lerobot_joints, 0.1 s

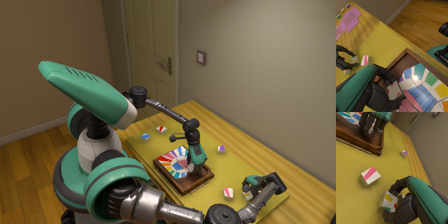R joints 83 45 -91 65 121 -59 -68, 579 -220 40, 1 0 -100, 26 97 0, 42, tips 15 20 125, 24 77 126, 6 77 125, -10 41 66, -21 39 60. L joints 86 33 -92 102 89 -66 -21, 422 16 66, -1 28 -96, -2 96 28, 37, tips 15 -21 125, 24 -73 126, 7 -73 125, -10 -41 60, -21 -41 55. Torso joints 284. Base. Camera -35 -703 947, 35 76 -55, 90 -43 -2
{"right_j1.pos": 82.9, "right_j2.pos": 45.5, "right_j3.pos": -91.3, "right_j4.pos": 65.5, "right_j5.pos": 120.9, "right_j6.pos": -59.0, "right_j7.pos": -68.0, "right_grip.pos": 43, "right_thumb_x.pos": 15.1, "right_thumb_y.pos": 20.4, "right_thumb_z.pos": 124.5, "right_index_x.pos": 23.8, "right_index_y.pos": 77.2, "right_index_z.pos": 126.1, "right_middle_x.pos": 6.3, "right_middle_y.pos": 76.7, "right_middle_z.pos": 125.3, "right_ring_x.pos": -9.6, "right_ring_y.pos": 40.7, "right_ring_z.pos": 66.1, "right_little_x.pos": -21.3, "right_little_y.pos": 39.0, "right_little_z.pos": 59.8, "left_j1.pos": 86.3, "left_j2.pos": 33.2, "left_j3.pos": -91.9, "left_j4.pos": 101.7, "left_j5.pos": 89.4, "left_j6.pos": -65.7, "left_j7.pos": -21.4, "left_grip.pos": 39, "left_thumb_x.pos": 15.0, "left_thumb_y.pos": -20.9, "left_thumb_z.pos": 124.6, "left_index_x.pos": 23.8, "left_index_y.pos": -73.2, "left_index_z.pos": 125.5, "left_middle_x.pos": 6.7, "left_middle_y.pos": -72.8, "left_middle_z.pos": 125.4, "left_ring_x.pos": -10.2, "left_ring_y.pos": -40.9, "left_ring_z.pos": 60.0, "left_little_x.pos": -21.2, "left_little_y.pos": -40.5, "left_little_z.pos": 54.5, "t1.pos": 284.0, "forward.pos": 0.0, "left.pos": 0.0, "turn_left.pos": 0.0}

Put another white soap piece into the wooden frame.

{"right_j1.pos": 83.0, "right_j2.pos": 45.6, "right_j3.pos": -91.2, "right_j4.pos": 65.6, "right_j5.pos": 120.9, "right_j6.pos": -59.1, "right_j7.pos": -67.9, "right_grip.pos": 39, "right_thumb_x.pos": 15.0, "right_thumb_y.pos": 23.2, "right_thumb_z.pos": 123.5, "right_index_x.pos": 23.8, "right_index_y.pos": 74.4, "right_index_z.pos": 124.5, "right_middle_x.pos": 6.3, "right_middle_y.pos": 75.4, "right_middle_z.pos": 124.2, "right_ring_x.pos": -9.6, "right_ring_y.pos": 40.7, "right_ring_z.pos": 63.1, "right_little_x.pos": -21.3, "right_little_y.pos": 39.0, "right_little_z.pos": 56.8, "left_j1.pos": 86.3, "left_j2.pos": 33.4, "left_j3.pos": -92.0, "left_j4.pos": 101.8, "left_j5.pos": 89.4, "left_j6.pos": -65.7, "left_j7.pos": -21.4, "left_grip.pos": 42, "left_thumb_x.pos": 15.2, "left_thumb_y.pos": -19.6, "left_thumb_z.pos": 124.6, "left_index_x.pos": 23.8, "left_index_y.pos": -75.2, "left_index_z.pos": 125.5, "left_middle_x.pos": 6.7, "left_middle_y.pos": -74.8, "left_middle_z.pos": 125.5, "left_ring_x.pos": -10.5, "left_ring_y.pos": -41.1, "left_ring_z.pos": 59.7, "left_little_x.pos": -20.3, "left_little_y.pos": -39.7, "left_little_z.pos": 55.1, "t1.pos": 283.9, "forward.pos": 0.0, "left.pos": 0.1, "turn_left.pos": 0.0}
